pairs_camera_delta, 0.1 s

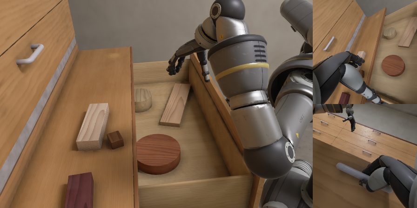R 322 23 1143, -69 71 -13, -59 -66 -47, 0, tips 12 33 103, 17 47 106, 4 41 103, -10 38 102, -23 45 92. L 94 -81 722, 5 85 53, 77 30 -56, 81, tips 13 10 103, 18 -89 104, 3 -90 105, -11 -90 102, -24 -88 86. Camera 796, -5 -85 -53

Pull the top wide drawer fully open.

R: position x=+7 y=-4 z=-2 rotation rx=-0.1 ry=-0.1 rz=+0.1 thumb thumb_x=+1 thumb_y=+7 thumb_z=-3 index index_x=+0 index_y=-5 index_z=-1 middle middle_x=+0 middle_y=+0 middle_z=+0 ring ring_x=+0 ring_y=-1 ring_z=+0 little little_x=+1 little_y=-1 little_z=+0 | L: position x=+2 y=-1 z=-1 rotation rx=+0.0 ry=-0.1 rz=+0.1
